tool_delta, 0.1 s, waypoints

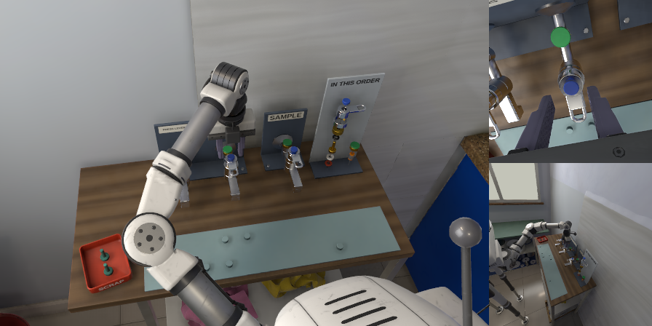R -13 766 683, 1 100 0, 98 -1 18, 39. Base. Camera 924, 2 76 64, 100 -3 0

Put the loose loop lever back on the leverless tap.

R485492489500501500521 B499500500
